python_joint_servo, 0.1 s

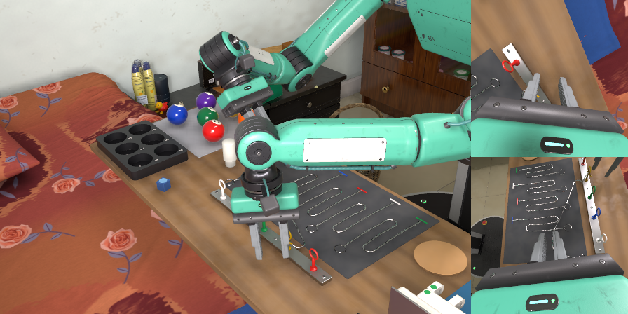R joints 43 16 -27 87 -105 98 -57, 626 -61 109, -11 67 -73, 99 17 1, 14. L joints 68 12 -57 48 -132 99 83, 774 181 35, -2 14 -99, 82 -57 -9, 36. Torso joints 529. Camera 1166 804 672, -40 -76 -51, -86 50 -6
right.servo_j([0.757, 0.281, -0.476, 1.522, -1.840, 1.719, -0.996])
right.gripper.move(0.014)
left.servo_j([1.181, 0.202, -0.995, 0.831, -2.297, 1.721, 1.442])
left.gripper.move(0.036)
torso.move(0.529)

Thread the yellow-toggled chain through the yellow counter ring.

left.servo_j([1.183, 0.235, -1.028, 0.881, -2.231, 1.713, 1.119])
left.gripper.move(0.046)
